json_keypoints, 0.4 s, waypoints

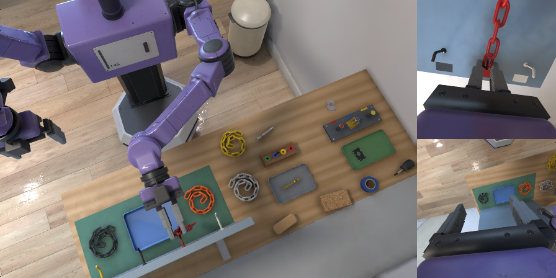R 454 -251 1292, 0 0 -100, 0 100 0, 94. L 741 -18 1213, 98 6 -21, -6 100 0, 20. Camera 770 39 1994, -27 11 -96, 34 94 1
{"right": {"points": [454.2, -251.1, 1411.6, 454.2, -308.1, 1291.6, 454.2, -194.1, 1291.6]}, "left": {"points": [624.2, -24.2, 1237.3, 740.3, 2.3, 1212.6, 742.6, -37.4, 1212.4]}}

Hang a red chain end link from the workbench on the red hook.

{"right": {"points": [453.7, -251.1, 1411.6, 453.7, -308.1, 1291.6, 453.7, -194.1, 1291.6]}, "left": {"points": [635.1, -23.1, 1227.8, 751.9, -6.6, 1203.5, 753.0, -26.5, 1203.3]}}
